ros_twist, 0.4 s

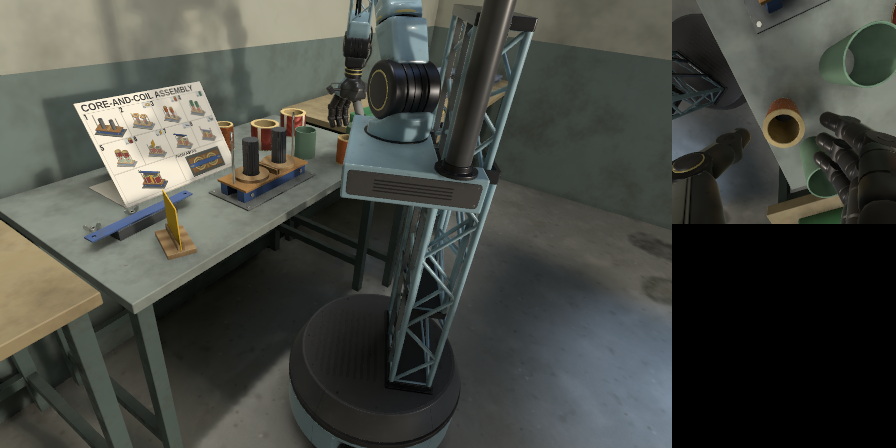R 204 -449 924, 1 -1 -100, 61 -79 1, 89, tips 0 -58 176, 30 55 178, 0 55 178, -30 55 178. Base. Camera 137 994 1394, 4 -85 -53, -99 -10 8

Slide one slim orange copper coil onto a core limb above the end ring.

twist: {linear: {x: -0.006, y: -0.002, z: -0.052}, angular: {x: 0.01, y: 0.02, z: 0.02}}
gripper: {position: 0.088}
thumb: {thumb_x: 0.000, thumb_y: 0.000, thumb_z: 0.000}
index: {index_x: 0.000, index_y: 0.000, index_z: 0.000}
middle: {middle_x: 0.000, middle_y: 0.000, middle_z: 0.000}
ring: {ring_x: 0.000, ring_y: 0.000, ring_z: 0.000}
cmd_vel: {linear: {x: 0.000, y: 0.000}, angular: {z: 0.000}}
